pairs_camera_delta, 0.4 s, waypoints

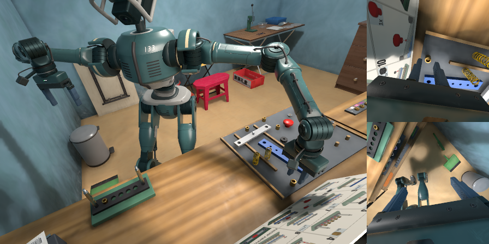R -470 -78 722, 13 79 60, -97 -3 24, 110. L 382 183 613, 13 79 60, -43 -50 75, 30. Base. Camera 623, -13 -79 -60

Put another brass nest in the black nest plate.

R: position x=+0 y=+0 z=+0 | L: position x=+4 y=+23 z=+18 rotation rx=-0.1 ry=+0.0 rz=-0.1 | base forward=+0 left=+0 turn_left=+0.0
